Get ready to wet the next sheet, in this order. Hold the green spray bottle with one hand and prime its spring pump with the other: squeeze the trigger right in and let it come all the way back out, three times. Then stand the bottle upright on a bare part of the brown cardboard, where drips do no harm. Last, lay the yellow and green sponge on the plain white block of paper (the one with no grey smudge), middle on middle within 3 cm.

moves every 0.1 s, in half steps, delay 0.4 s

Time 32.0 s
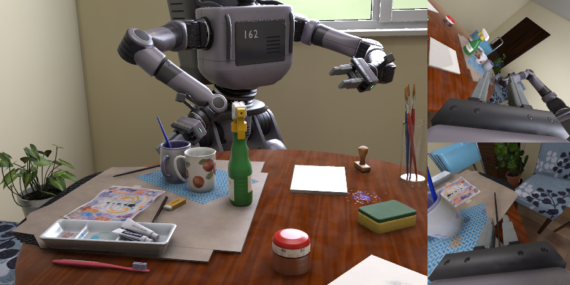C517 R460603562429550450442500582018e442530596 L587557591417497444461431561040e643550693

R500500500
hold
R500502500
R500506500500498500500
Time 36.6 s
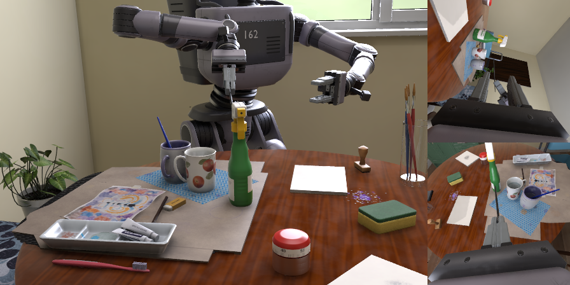C517 R513561565505569428400497490003e438513600 L568565578431498428509401493040e635554684

R590510513516448504500e540490485 L453506448508498506500
R565506512511464503500e536496488 L460502451
R541504508506478500500e525496493 L466502459
R519502503504488499500e510500497 L475502469
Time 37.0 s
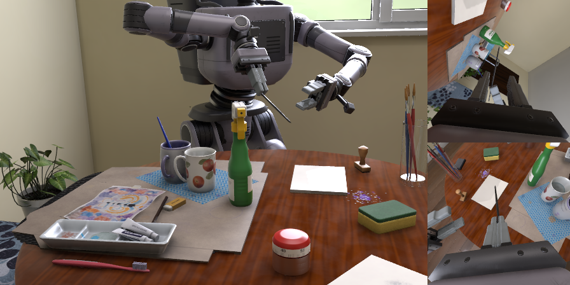C517 R535563568529578445413497450003e446511596 L558568571435502424530409471040e628554677

R506502500 L484500479500500500460
L493500489
hold
hold
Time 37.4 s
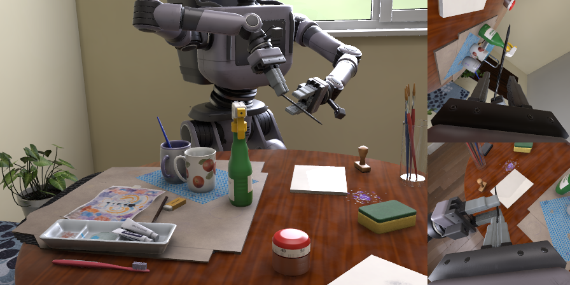C517 R547565571539582458427499431003e454509594 L550569561435503424532410470040e616553668

hold
hold
hold
hold
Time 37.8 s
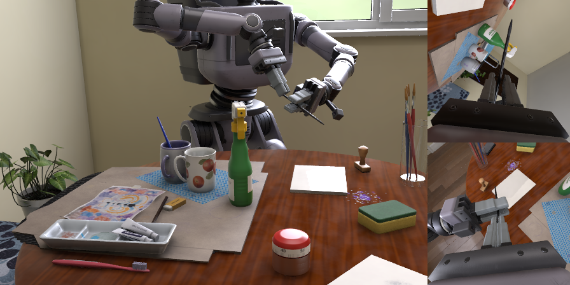C517 R548564570540582459428500430003e454509594 L548569559435503424531410469009e612552666

R498502501500500500511
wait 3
R500498500498500499500
R497496503495500495500
R490494509486502487500
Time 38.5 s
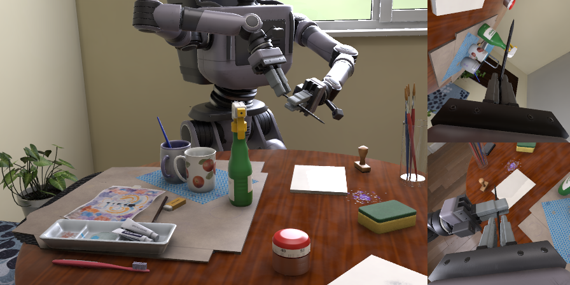C517 R547565571540582459428500430014e454509594 L549569559435503424532410470008e612552666

R483492515478502479500 L498500501
R480488518472500472500
R478486520469500471500
R480486520470500473500
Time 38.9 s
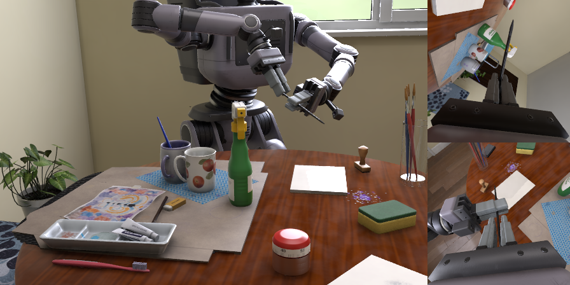C517 R547564571542580456428500431014e453509594 L549569559435503424532410470008e612552666

R482486519472500474500
R485488514480500478500
R490492509488500487500
R497496503492500494500
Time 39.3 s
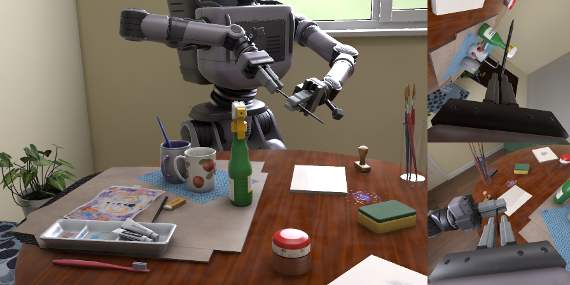C517 R543562575555560442428500431014e443515597 L548569559435503424532410470008e612552666

hold
hold
R500500500
hold
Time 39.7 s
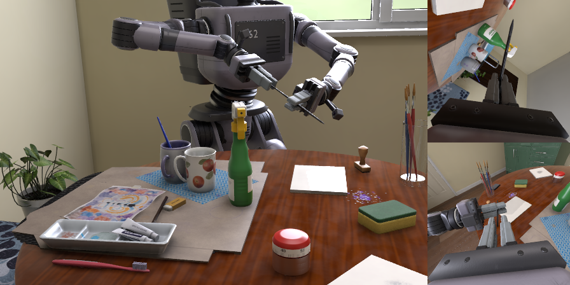C517 R540560578562545436428500431014e436521600 L548569559435503424532410470008e612552666

R500500500500500500486
hold
hold
hold
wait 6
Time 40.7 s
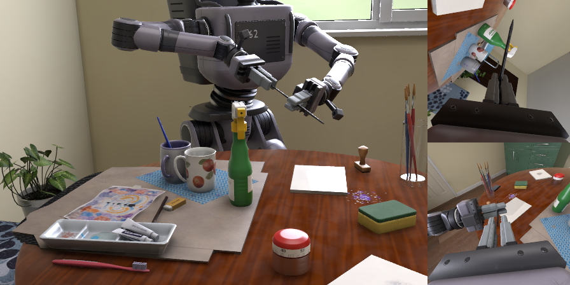C517 R540560578562544435428500431009e436522600 L548569559435503424532410470008e612552666

hold
L501500502500500500532
hold
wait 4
L502500501
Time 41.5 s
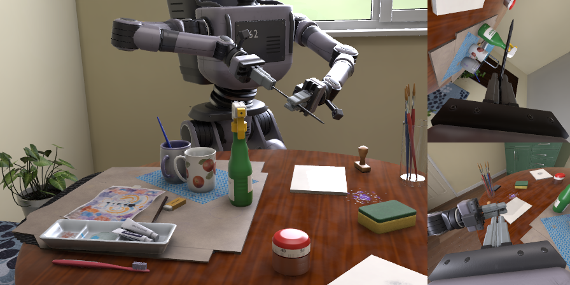C517 R540560578562544435428500431003e436522600 L548569559435503424532410470008e612552666

L509500510
L519498524
R501498498 L537496546
R503494489500502500500 L555490566
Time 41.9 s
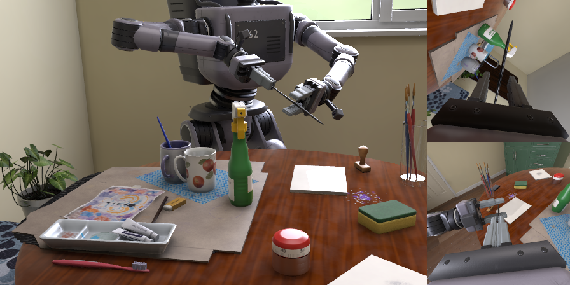C517 R540560578562544435428500431003e436522600 L548569559435503424532410470040e613552666

R510486466498504499500 L567474581
R517474440495506495500e517486493 L571454589
R523462409492510494500e526478489 L569434589
R528452387490514492500 L569418587
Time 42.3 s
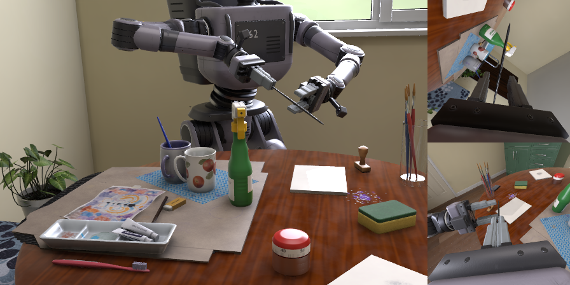C517 R540560577562544435428500431003e436522600 L554568566436503424531410470040e619553670

R531446374490516492500 L569406587
R531446370490516492500e548486479 L569400589
R533444367489516490500e556484479 L570400591501500502500
R534444371489514490500e563482481 L564406586
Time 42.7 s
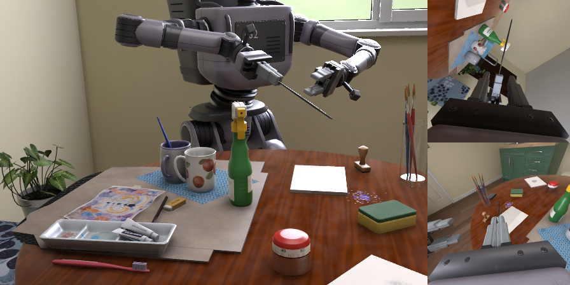C517 R544554563559540430424499435003e439519598 L569558584436503423531410470040e639549686

R530448378490514492500 L560414577
R526454394490512494500 L551422567
R517470425493510496500 L538444548
R510482454495506495500 L525464531
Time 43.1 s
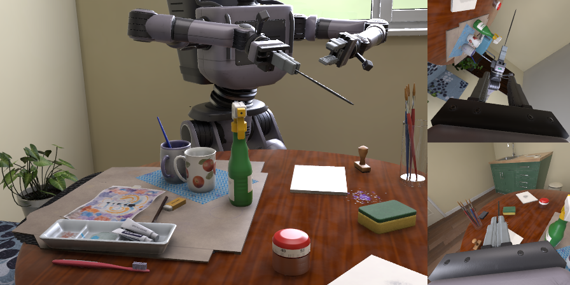C517 R551543536553531421417500444003e450516594 L583538603436503423532410470040e652532705

R505492478 L512482513
R502498491
L500500500
hold
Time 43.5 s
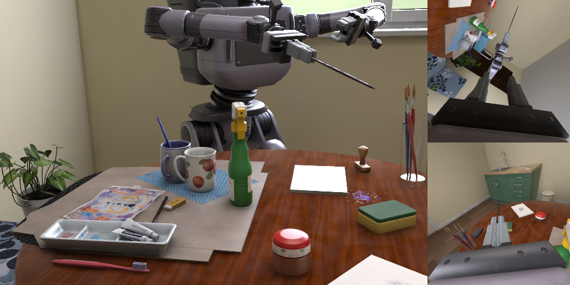C517 R555534516547524415413500451003e462514591 L593525615436503423532410470040e656517723

hold
R500506500 L500504500
R500516500e502508499 L500514500e499508498
R500526500e502520499 L500526500e500520500
R500536500e500532500 L500536500e499532498
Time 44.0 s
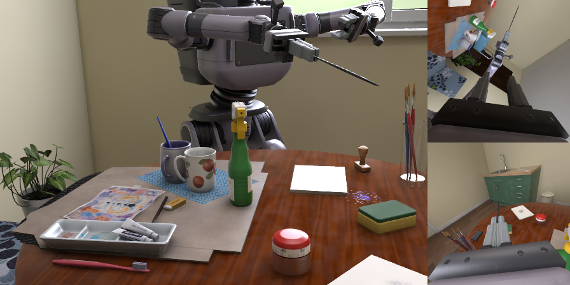C517 R556534514547523415413500451003e464515590 L594523616436503424532410470040e656515725

R500546500e500542500 L500546500e499542498
R500550500e500546500 L500550500e500546500
R500548500e500548500 L500548500e500548500
R501544502e500546500 L500546500e500546500
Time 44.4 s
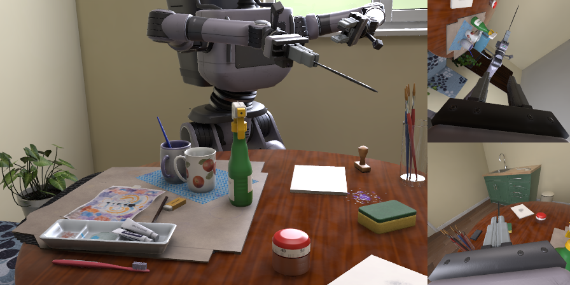C517 R556538514547523415413500451003e464517590 L593527616436503424531410470040e656517725

R500542500e500544500 L500544500e500544500
R500544500e500544500 L500544500e500544500
R500544500e500544500 L500544500e500544500
R500546500e500546500 L500544500e500546500
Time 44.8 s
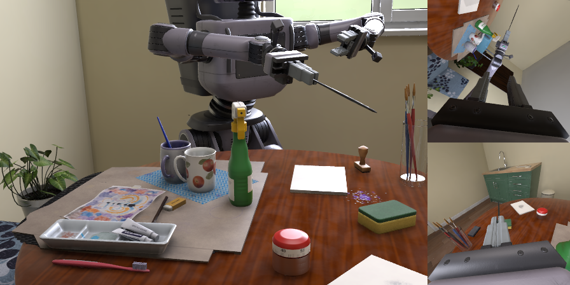C517 R556548514547523415413500451003e464526590 L593537616436503424532410470040e656527725

R500544500e500546500 L500544500e500546500
R500546500e500546500 L500546500e500546500
R500544500e500544500 L500546500e500544500
R500546500e500544500 L500546500e500544500
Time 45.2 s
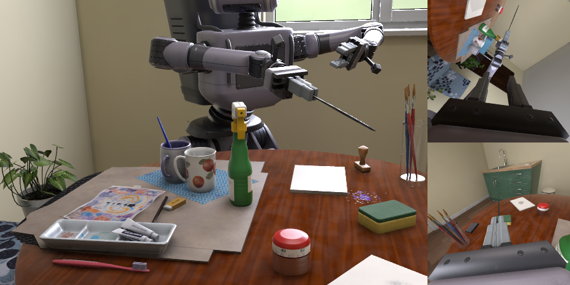C517 R556557514547523415413500451003e464535590 L594547616436503424532410470040e656536725

R500544500e500544500 L500544500e500544500
R500542500e500544500 L500542500e500544500
R500542500e500544500 L500542500e500544500
R500544500e500544500 L500544500e500544500
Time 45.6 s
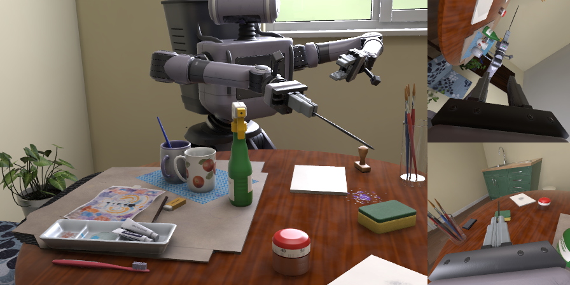C517 R556567514547523415413500451003e464545590 L594556616436503423532410470040e656546725

R500544500e500542500 L499542498e500542500
R500542500e500542500 L500542500e500542500
R500540500e500542500 L500542500e500542500
R500536500e500540500 L500538500e500538500
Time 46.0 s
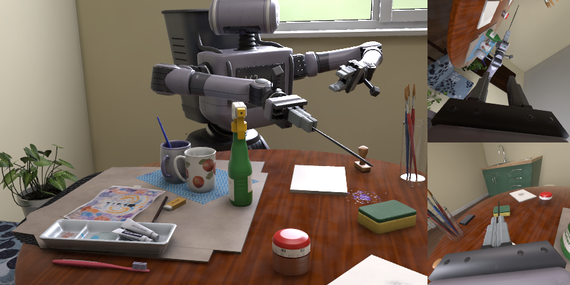C517 R556576514547523415413500451003e464554590 L594565616436503424532410470040e656555725

R500528500e501532502 L500526500e498530501
R500516500e501522502 L500516500e500520500
R500506500
hold
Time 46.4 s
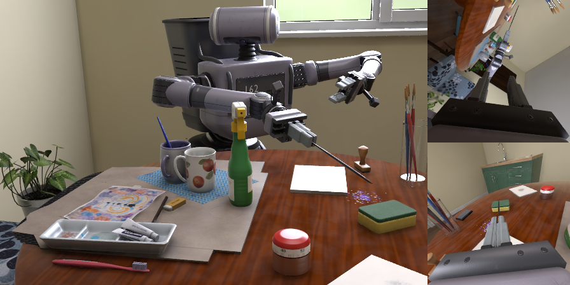C517 R556585514547523415413500451003e464563590 L594574616436503424532410470040e656564725

hold
hold
hold
R499502480500502500500
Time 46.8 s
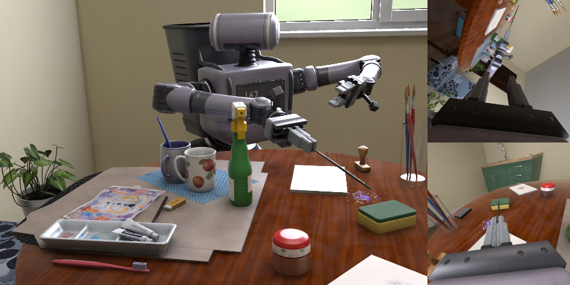C517 R556587514547523415413500451003e464568590 L593576616436503424532410470040e655568725

R497504457500504500500
R495506433498504501500
R492508417498504499500
R490510401498506499500
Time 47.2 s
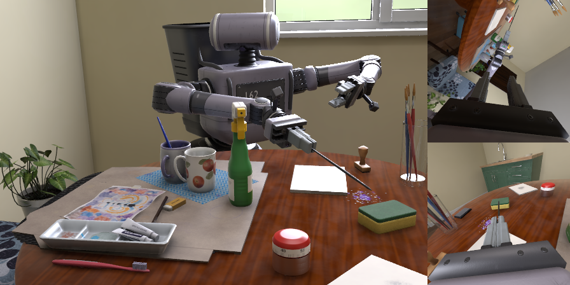C517 R556587514547523415413500452003e464568590 L593577616436503424532410470040e655568725

R492512401498506499500e578510498
R494518415498506501500e583514503
R497524435
R502536460500502500500
